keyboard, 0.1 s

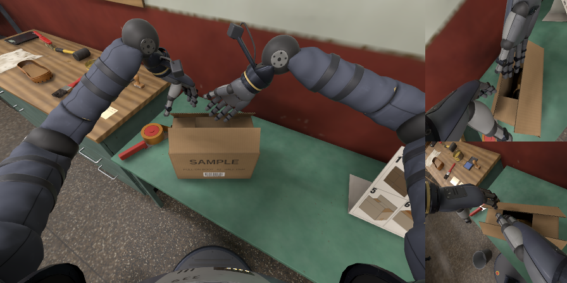R -15 327 336, -68 50 -54, -11 65 75, 30, tips 56 104 75, 27 143 97, 4 154 102, -18 143 101, -40 123 85. L -102 365 424, -17 97 -15, -69 -23 -69, 93, tips 16 8 124, 21 -98 125, 4 -102 125, -12 -101 121, -28 -102 104. Base. Head 0 52. Camera 1461, 0 79 61, 100 0 0

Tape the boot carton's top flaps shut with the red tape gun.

R> f10 w3 i5 q1 l2 L> a21 f4 s2 i1 q6 l1 x22 thumb -1 -5 0 index 0 5 0 middle 0 5 0 ring 0 5 0 little 0 1 0
